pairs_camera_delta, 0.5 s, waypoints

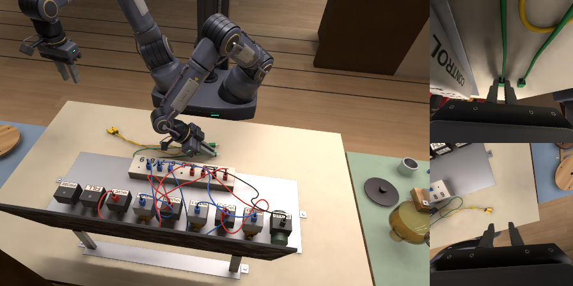R -461 -211 886, -3 65 76, -94 -28 20, 31. L -15 34 1001, 68 47 56, -2 -76 65, 13. Base. Camera 797, 3 -66 -75

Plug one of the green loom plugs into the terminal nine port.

R: position x=+0 y=+0 z=+0 | L: position x=-48 y=-54 z=-40 rotation rx=-3.3 ry=-26.5 rz=-4.2 grip=-13 | base forward=+0 left=+0 turn_left=+0.0
